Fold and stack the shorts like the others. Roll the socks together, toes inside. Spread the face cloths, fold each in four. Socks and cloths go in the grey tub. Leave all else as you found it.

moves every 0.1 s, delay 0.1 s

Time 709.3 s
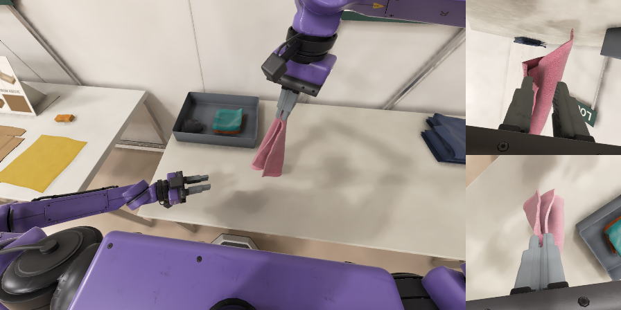C557 R534565318500600500419500558003e593510258 L485630304592524530469500595025e373573250 E507557

R500503500500507500500
R500505500
R500507499500502500500
R500509499
R500509500500502500500
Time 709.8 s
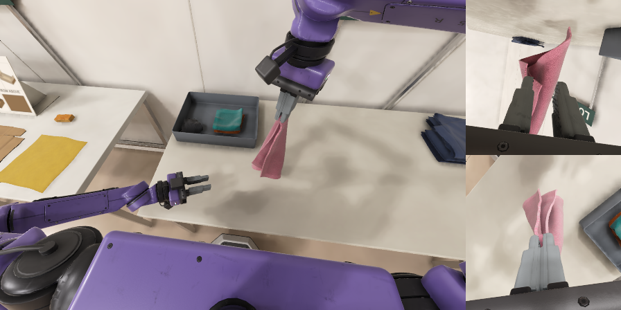C557 R534568317500600500423500563003e594510258 L485630304592524531468500595025e373573250 E507557

R500509500500502500500
R500509500
R500509500500502500500
R500509500
R500507500500502500500
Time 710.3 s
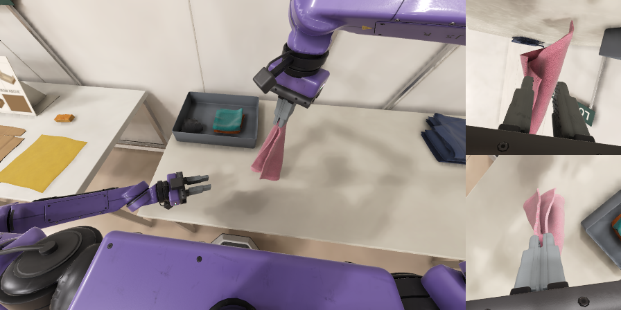C557 R534571318500600500424500565003e594511259 L485630304592524531468500595025e373573250 E507557

R500506500
hold
R500501500500501500500
hold
hold
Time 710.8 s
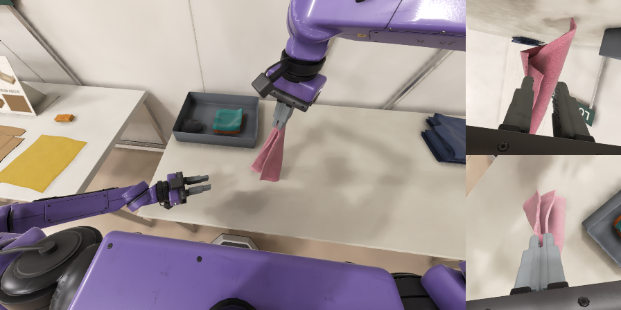C557 R534572318500600500425500566003e593511259 L485630304592524531468500595025e373573250 E507557

hold
hold
hold
hold
hold
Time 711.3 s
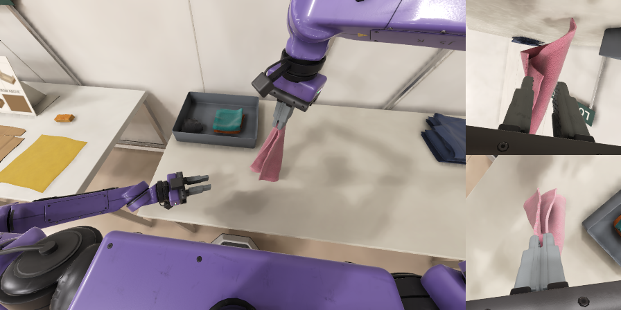C557 R534572318500600500425500566003e593511259 L485630304592524531468500595025e373573250 E507557

hold
hold
hold
hold
hold
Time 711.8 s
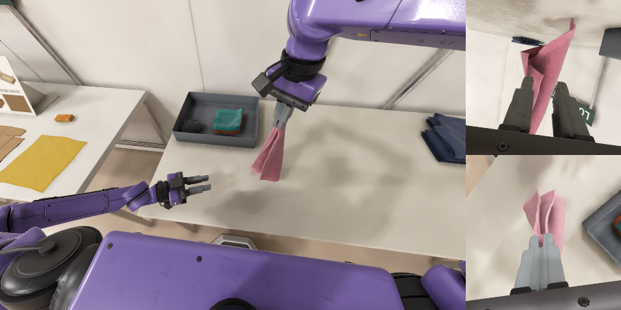C557 R534572318500600500425500566003e593511259 L485630304592524531468500595025e373573250 E507557

hold
hold
hold
hold
hold
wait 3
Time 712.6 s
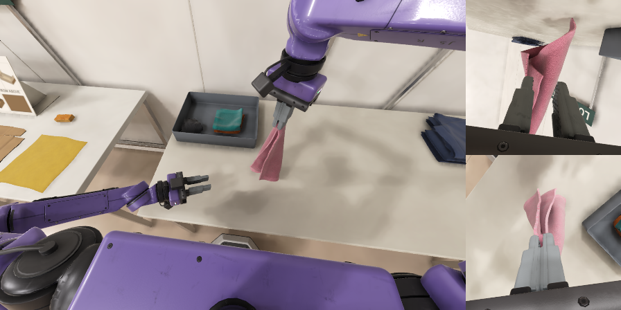C557 R534572318500600500425500566003e593511259 L485630304592524531468500595025e373573250 E507557

hold
hold
L504497505500504500500
L508493510500509500500
L513490515500513501500
L517489517500515501500
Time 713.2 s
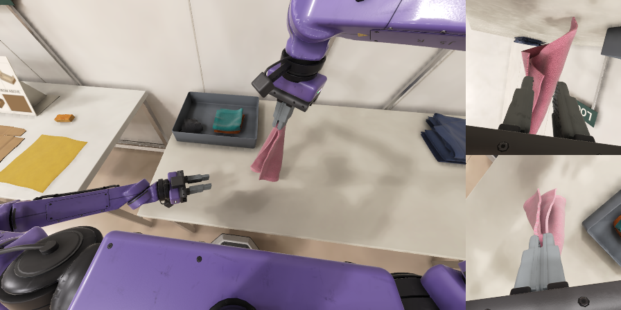C557 R534572318500600500425500566003e593511259 L486629306594524526474500596025e373575254 E507557

L519489519500515502500
L521488520500514501500
L522488520500514502500
L523488520500514502497
L524489519500514502497
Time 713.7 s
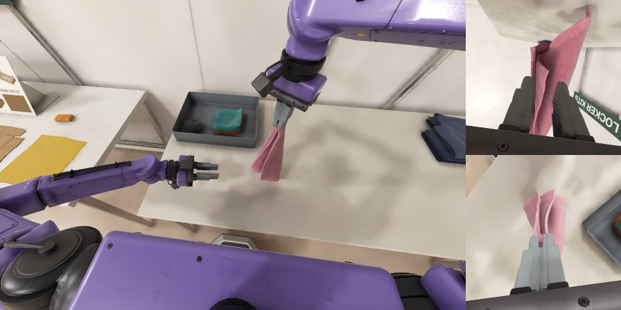C557 R534572318500600500425500566003e593511259 L494624314596526505495499600025e377581268 E507557

L525489518499514501500
L525490516499514501500e521511538
L525491513500514501500
L524493510500514501500
L523495507500514501500
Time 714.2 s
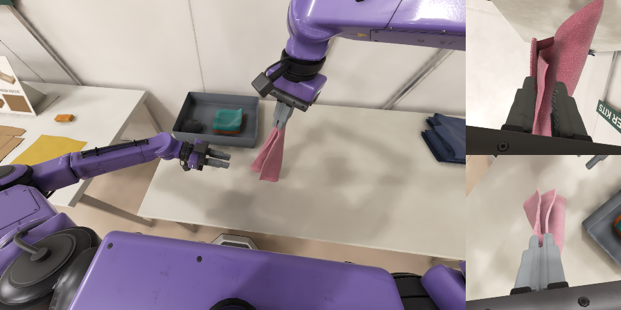C557 R534572318500600500425500566003e593511259 L505620320595528485515500599022e386585284 E507557

L522497504500511501500
L522500500501508501500
L523503496
L523505494
L520506494
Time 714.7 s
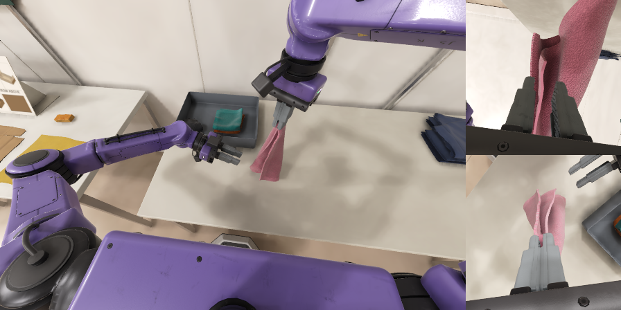C557 R534572318500600500425500566003e593511259 L514620321592529473528500596022e394586293 E507557

L516506494500500500500
L510505496
hold
hold
hold
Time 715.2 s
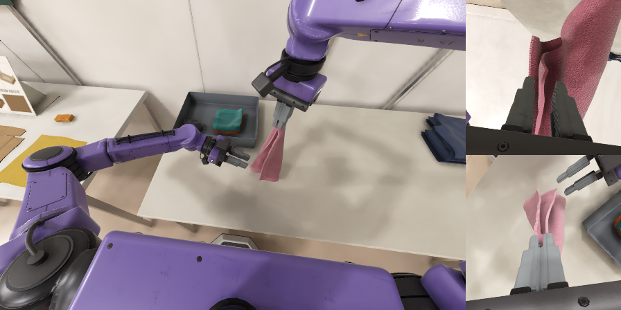C557 R534572318500600500425500566003e593511259 L519622320592529473528500596022e397588296 E507557

hold
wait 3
L505501498
L510502496
L515504495
L517505494
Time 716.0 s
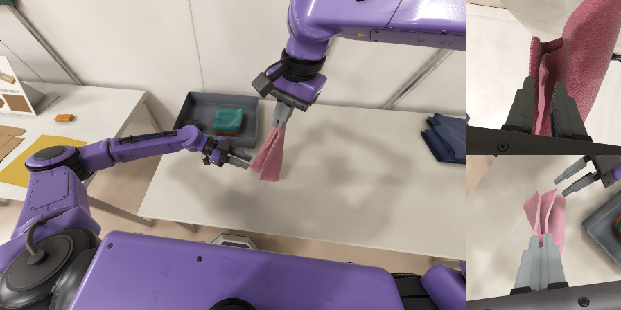C557 R534572318500600500425500566003e593511259 L522623319592529473529500596022e398588297 E507557

L518506494
L516505494500500500497
L512503496
L507502498
hold
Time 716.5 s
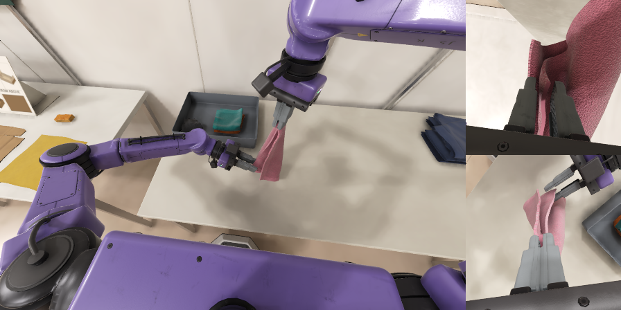C557 R534572318500600500425500566003e593511259 L528624317592529473529500596019e402589300 E507557

hold
hold
L500500500500500500495
hold
hold
hold
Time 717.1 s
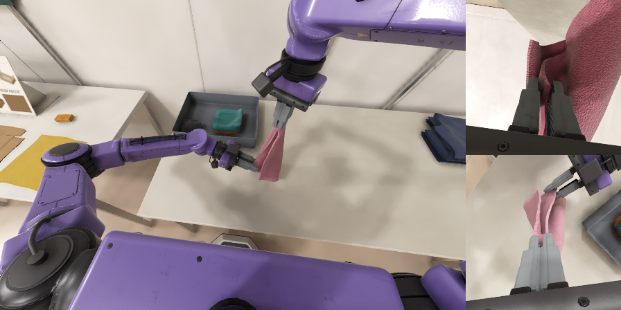C557 R534572318500600500425500566003e593511259 L528625317592529473529500596014e402589300 E507557

L500500499500500500495
hold
L500500500500500500497
hold
L500500500500500500504
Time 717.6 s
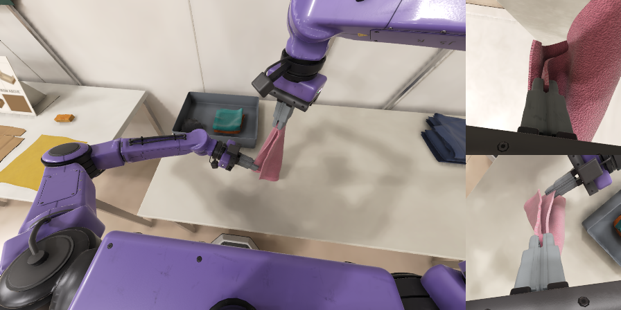C557 R534572318500600500425500566003e593511259 L528625317592529473529500596004e402589300 E507557

hold
L500500500500500500495
hold
hold
hold
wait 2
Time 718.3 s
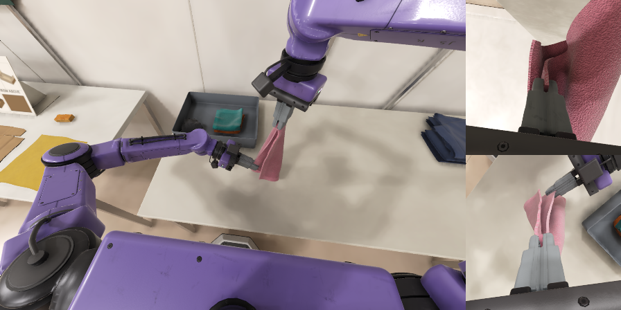C557 R534572318500600500425500566003e593511259 L528625317592529473529500596003e402590300 E507557

hold
R500500499500496500500e505503503 L498499499500499502500
R500500499500491500500 L497498500501499503500
R500500499500487500500 L495496500501498504500e496491499
R500501499500486500500 L494496500501498505500e495492498
R500501498500485500500 L493495500501498505500e494489498
R500500498500485500500 L491495500501498505500
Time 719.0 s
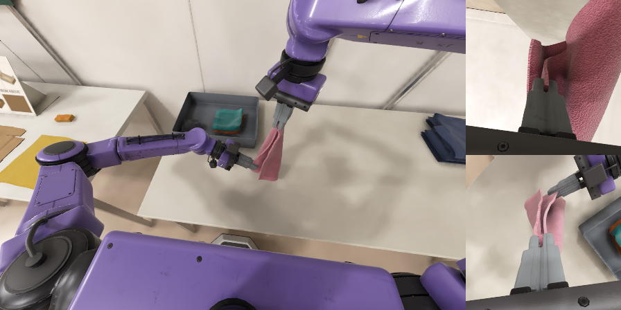C557 R534573317500600500416500555003e596513261 L526624317591534475527500596003e400586299 E507557

R500500497500485500500 L491494499501499505500
R500500497500485500500 L490493499501499505500
R500501497500485500500 L489493499501499505500
R499501497500485500500 L488493499501498505500
R499501497500485500500 L487492499501498505500
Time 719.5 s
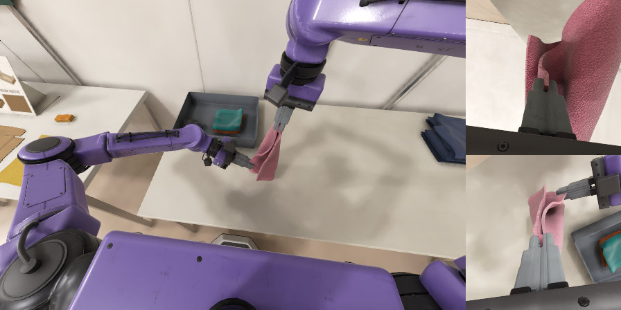C557 R534573316500600500407500536003e598514262 L522621316589540477525500597003e397580298 E507557

R499501497500485500500 L486492499501498505500
R499501496500485500500e507507505 L486491499501499505500
R499501496500485500500 L486491499501499505500
R499501496500485500500 L486491499501499505500
R499501496500485500500 L485491499501498505500
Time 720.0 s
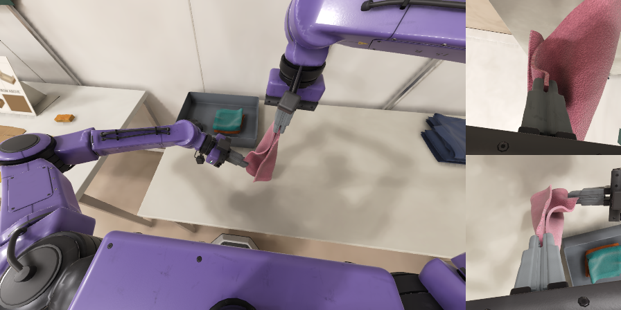C557 R534573315500600500401500516003e600517264 L517618316586547480523501597003e393574294 E507557

R499501496500485500500 L485491498501498504500
R499501495500485500500 L484491498502498505500
R499502495500484500500 L484491498501499506500
R499502495499483500500 L484491499501499508500
R498502496499483499500e503507507 L484491498500499509500
